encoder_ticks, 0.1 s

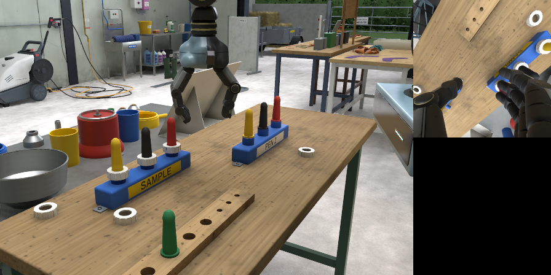R joints 32 22 27 126 -18 35 -11, 561 -77 184, 0 -1 -100, 95 32 0, 76, tips 0 -55 176, 30 44 178, 0 44 178, -30 44 178. Torso joints 565. Base. Camera 348 837 425, 21 -93 -31, -98 -22 0
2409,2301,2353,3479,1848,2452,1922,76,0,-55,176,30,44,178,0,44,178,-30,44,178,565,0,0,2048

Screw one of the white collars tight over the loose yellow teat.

2376,2322,2394,3444,1828,2481,1854,66,0,-48,176,30,41,178,0,42,178,-30,41,178,565,0,0,2048
